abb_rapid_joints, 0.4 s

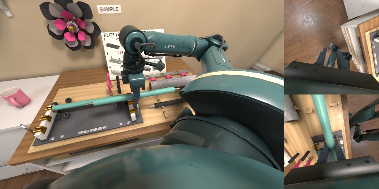R joints 88 68 -72 135 -80 102 9, 313 -249 995, 0 -1 -100, -85 53 0, 23. L joints 105 79 -81 124 -74 108 68, 331 330 1051, 0 0 -100, 34 -94 0, 32. Torso joints 365. Base. Head -45 45. Camera 87 -58 1295, 50 -50 -71, -71 -71 0
T_ROB_R: MoveAbsJ [87.6,68.4,-72.4,134.8,-79.8,102.0,8.9], vmax, fine, tool0;
T_ROB_R: g_MoveTo 23.3;
T_ROB_L: MoveAbsJ [104.6,78.8,-80.7,124.2,-74.0,107.6,68.3], vmax, fine, tool0;
T_ROB_L: g_MoveTo 32.3;
Set_torso [364.5];
Set_base [0.0,0.0,0.0];
Set_head [-45.0,45.1];

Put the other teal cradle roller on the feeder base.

T_ROB_R: MoveAbsJ [87.9,48.6,-74.7,121.1,-84.2,102.7,14.6], vmax, fine, tool0;
T_ROB_R: g_MoveTo 0.3;
T_ROB_L: MoveAbsJ [104.6,78.8,-80.7,124.2,-74.0,107.6,68.2], vmax, fine, tool0;
Set_head [-44.9,45.1];
